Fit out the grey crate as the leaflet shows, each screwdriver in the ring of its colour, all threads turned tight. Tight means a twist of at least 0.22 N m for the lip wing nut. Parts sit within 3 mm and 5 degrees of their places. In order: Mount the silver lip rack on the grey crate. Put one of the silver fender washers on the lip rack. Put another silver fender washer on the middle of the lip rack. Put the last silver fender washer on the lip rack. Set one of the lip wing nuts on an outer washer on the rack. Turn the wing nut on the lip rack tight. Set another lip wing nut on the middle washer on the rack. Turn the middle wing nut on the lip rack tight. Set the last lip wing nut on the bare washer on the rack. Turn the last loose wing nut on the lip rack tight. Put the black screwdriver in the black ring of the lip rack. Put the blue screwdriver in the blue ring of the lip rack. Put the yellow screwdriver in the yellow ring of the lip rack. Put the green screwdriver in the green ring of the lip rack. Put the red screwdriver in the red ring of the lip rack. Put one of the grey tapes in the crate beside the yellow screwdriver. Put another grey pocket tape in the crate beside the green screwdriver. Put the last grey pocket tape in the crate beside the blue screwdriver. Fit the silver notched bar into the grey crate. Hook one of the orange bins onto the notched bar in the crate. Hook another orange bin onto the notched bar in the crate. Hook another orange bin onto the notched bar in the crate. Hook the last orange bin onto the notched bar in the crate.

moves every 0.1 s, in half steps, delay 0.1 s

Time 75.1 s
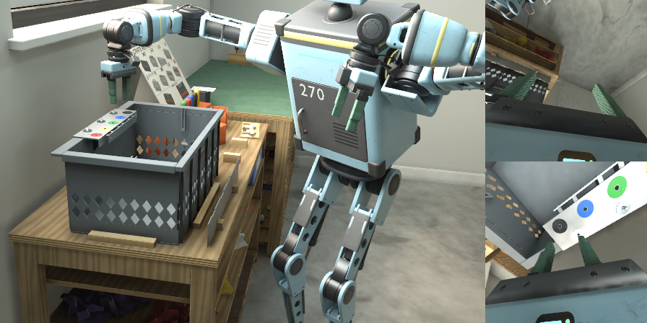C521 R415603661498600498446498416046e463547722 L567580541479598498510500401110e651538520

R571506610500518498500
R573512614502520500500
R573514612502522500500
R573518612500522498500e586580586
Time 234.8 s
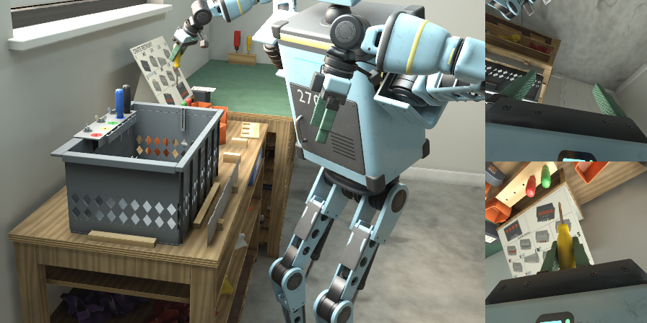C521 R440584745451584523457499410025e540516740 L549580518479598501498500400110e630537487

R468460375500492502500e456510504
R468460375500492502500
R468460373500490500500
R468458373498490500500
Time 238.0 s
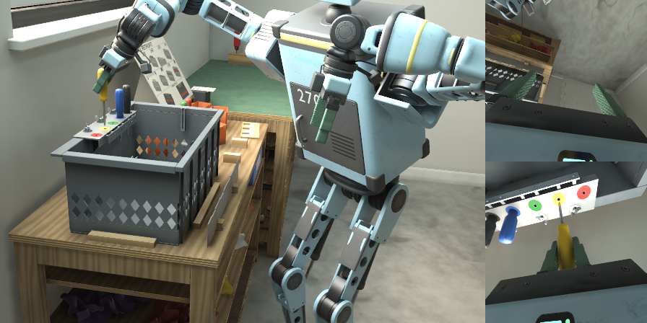C521 R408585609446584507484497401025e465522675 L549580518479598501498500400110e630537487

R500510500
R500510500
R500510500
R500508500
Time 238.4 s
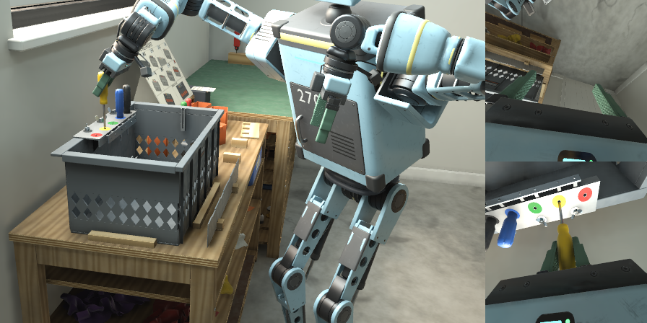C521 R407587609446584507484497401025e464523675 L549580518479598501498500400110e630537487

R502508500
R502510500
hold
hold
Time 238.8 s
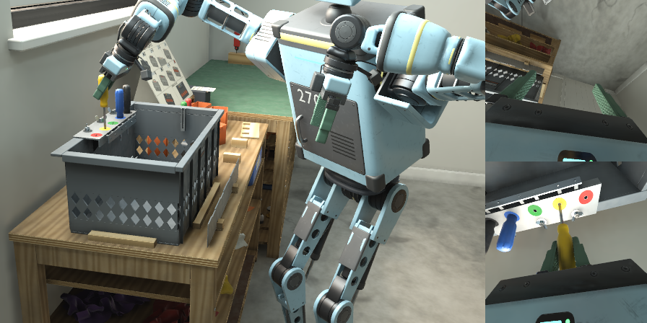C521 R408589609446584507484497401025e464523675 L549580518479598501498500400110e630537487

hold
R500522498
R500544498
R500560498
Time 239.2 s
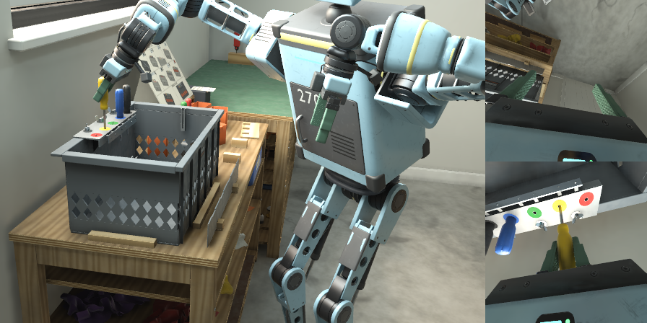C521 R408594609446584507484497401025e463525674 L549580518479598501498500400110e630537487

R500558498
R502552498498498500500
R502536498498498500515
R500518498
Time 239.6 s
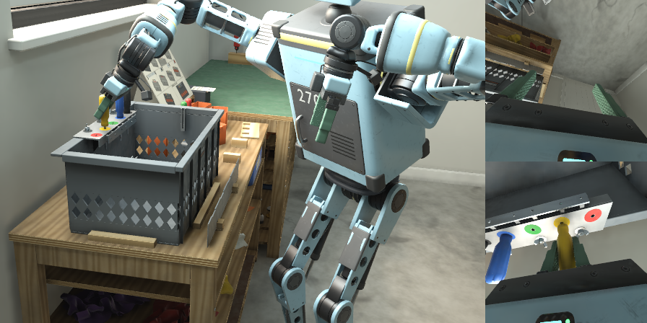C521 R408604609446584506484497401030e461529672 L549580519479598501498500400110e630537487

hold
hold
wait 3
Re506482487
Re512468480
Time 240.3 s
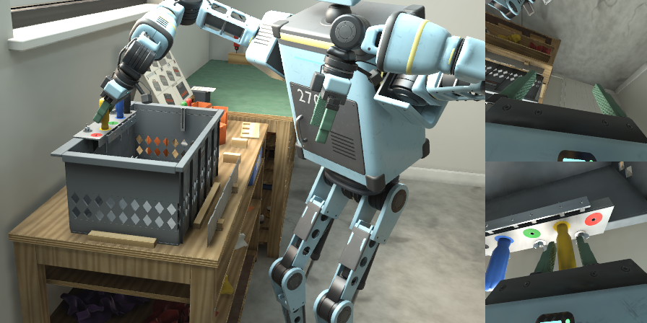C521 R407605609446584506484497401040e461529672 L549580518479598501498500400110e630537487

Re513466478
R500498502e515466474
R506494503502502500500e514472482
R518466500e515472504
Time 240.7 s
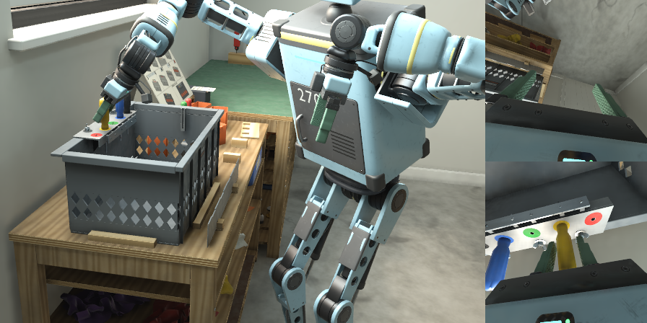C521 R408605609446584506484497401040e465521667 L549580518479598501498500400110e630537487

R528438496e516468518
R526422501
R522410513500502500500
R520408544500508500500
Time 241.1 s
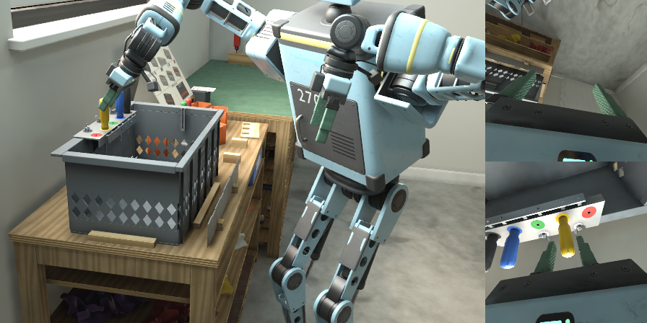C521 R413591609446584506484497401040e469513672 L549580518479598501498500400110e630537487

R520418578500516500500
R524446612502528500500
R529474631502538500500
R530492639502542500500
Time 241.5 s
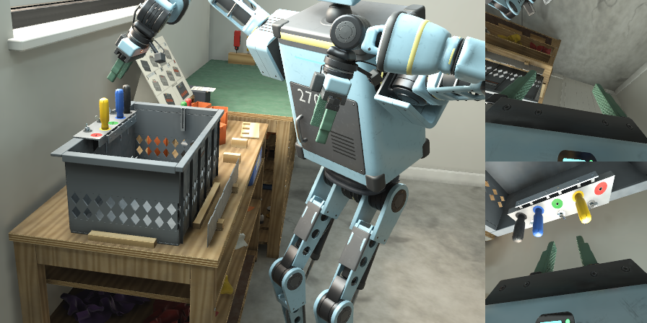C521 R418577628447584514469497405040e476509690 L549580518479598501498500400110e630537487

R532500639502546500500
R534508641502548500500
R534518641502548500500
R532536637502546500500
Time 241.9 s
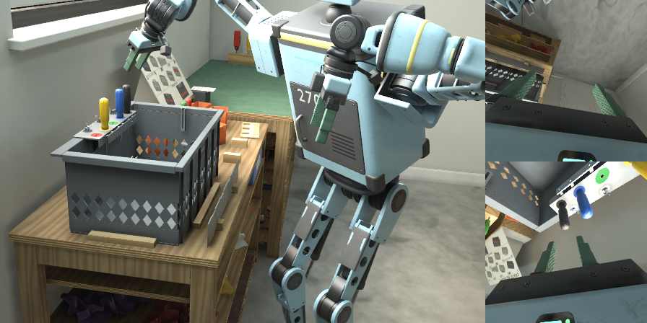C521 R425577657455584531440498420040e483514710 L549580518479598501498500400110e630537487

R531550629502544500500
R529556617502540500500
R528558607502536500500
R527558601502534500500e536522542
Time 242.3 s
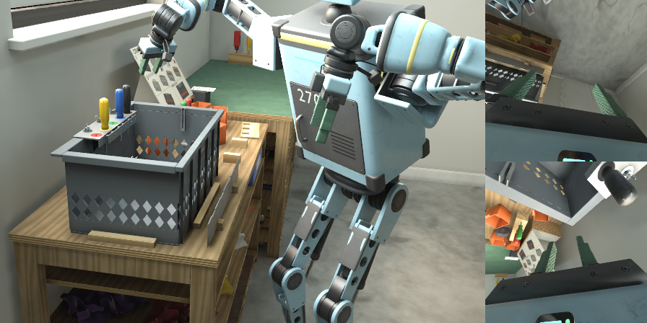C521 R431586680466584542421498439040e487525723 L549580518479598501498500400110e630537487

R527556597502534500500e539486523
R529558603502536500500e538474515
R530564611502538500500
R531566617502540500500
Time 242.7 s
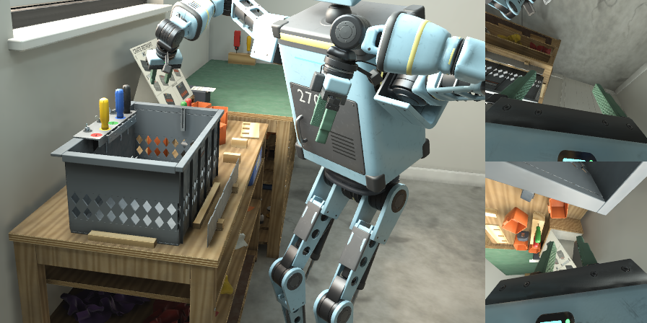C521 R438601704479584550407499464040e497524731 L549580518479598501498500400110e630537487

R534570621500540500500
R533568617500538500500
R533566615500536500500
R530564609502532500500
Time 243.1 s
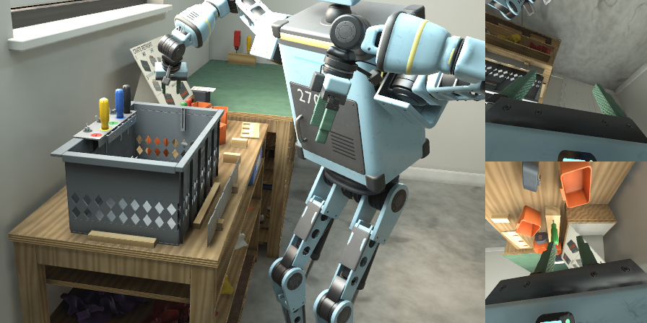C521 R445616730495584554400500492040e500524733 L549580518479598501498500400110e630537487

R527558597502522500500
R520552578500514500500
R513540553
R506524528500502500500
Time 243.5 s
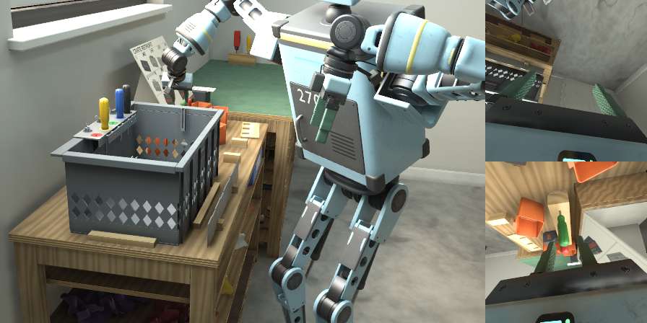C521 R450628749504584555400500508040e499527734 L549580519479598501498500400110e630537487

R501510510
R500502502
hold
hold
R503520506
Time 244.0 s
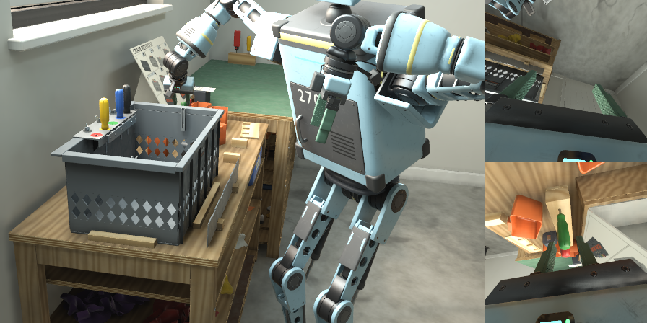C521 R450630751504584555400500508040e499527734 L549580518479598501498500400110e630537487

R508542513500500498500
R509552521
R505548526
R503540524
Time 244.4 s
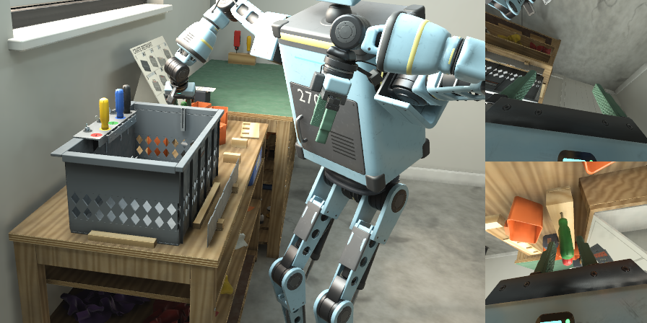C521 R451639755505584555400501508040e496533734 L549580518479598501498500400110e630537487

R503532520
R502518512
hold
hold
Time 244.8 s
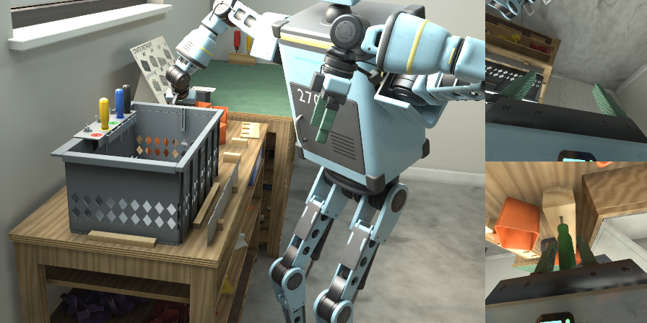C521 R452645758505584555400501508040e495536735 L549580518479598501498500400110e630537487

R500498500500498500472
hold
R500500500500500500500
hold
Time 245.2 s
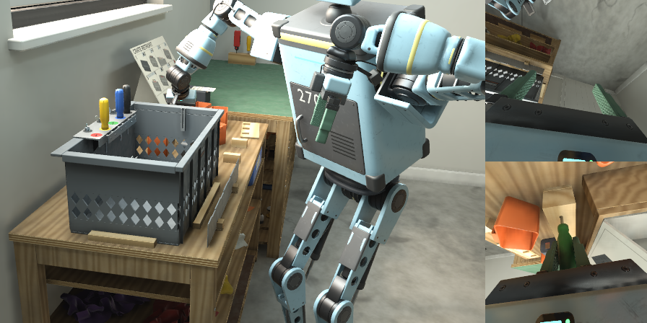C521 R452644758505584555400501507025e495536735 L549580518479598501498500400110e630537487

hold
hold
R500470498
R500440498
R499420496
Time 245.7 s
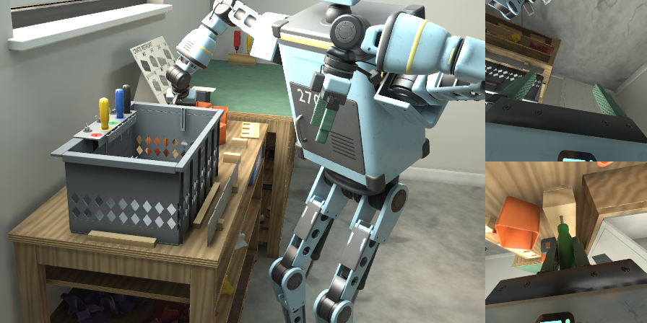C521 R452640758505584555400501507025e497531734 L549580519479598501498500400110e630537487

R496414488
R487412459498494500500
R477414430500486500500
R470416409500478500500
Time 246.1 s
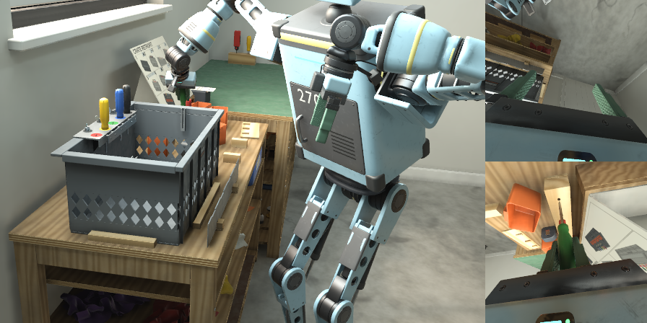C521 R450622752502584554400500504025e503520732 L549580519479598501498500400110e630537487

R465422400500470500500
R462426394500466500500
R462426392500462500500
R462426392498462500500
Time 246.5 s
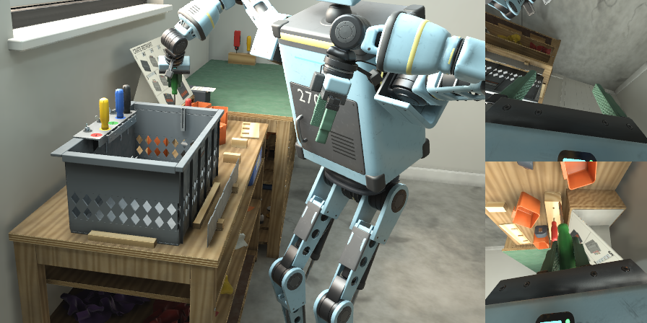C521 R442605730490584554402500481025e505514729 L549580518479598501498500400110e630537487

R462426392498462500500
R462428392500462500500
R464428390500460500500
R462426390498460500500
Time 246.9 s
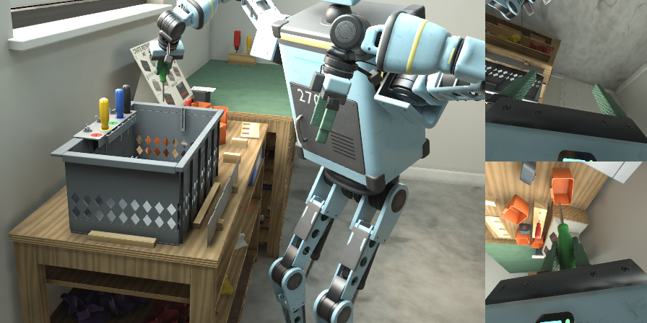C521 R435588707474584548411500454025e502512726 L549580518479598501498500400110e630537487

R462426390498462500500
R461426388498462500500
R463426386500460500500
R463428384498460500500e475466443
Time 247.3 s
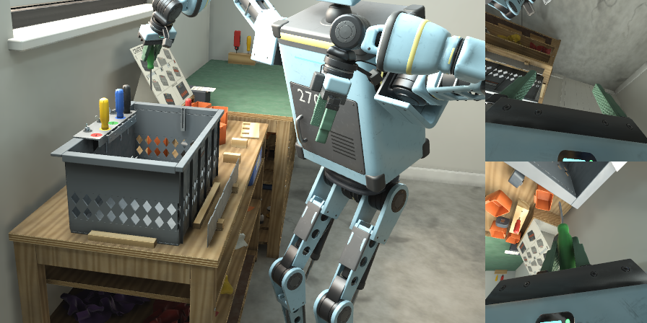C521 R427572683462584538428499430025e495509718 L549580518479598501498500400110e630537487

R463434382498458500500e478464436
R460444374498456502500
R459460370498454502500
R458482364498454500500e453498433
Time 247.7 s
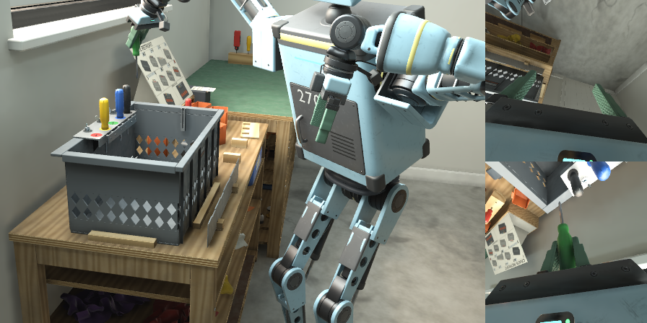C521 R419559657452584524453499412025e489502704 L549580518479598501498500400110e630537487

R458506364498458500500e443516433
R462542380498466500500e440532437
R469574401498476500500e441544447
R480592438496486502500e450548468
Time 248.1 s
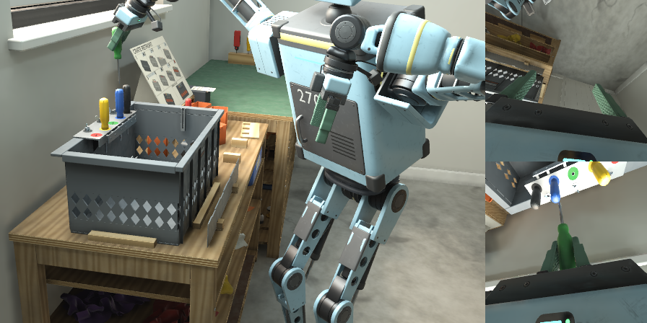C521 R411563631447584510479499402025e476508690 L549580518479598501498500400110e630537487

R490598471e463542483
R497582492498498500500
R500556498
R500524500
